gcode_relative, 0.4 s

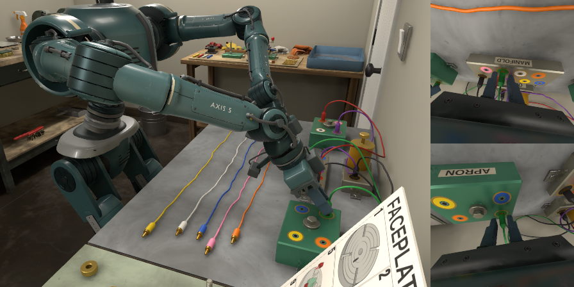R 662 -212 79, 59 14 -80, -22 98 1, 22. L 591 -7 51, 59 -12 -80, 20 98 0, 22. Base. Camera 657 -809 484, -33 84 -44, 93 36 0

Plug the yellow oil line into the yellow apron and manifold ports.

T1 G91 G1 X-19.8 Y-4.8 Z27.5
T2 G91 G1 X-20.5 Y5.5 Z30.4 A0.6 B-0.2 C0.0 S22.0
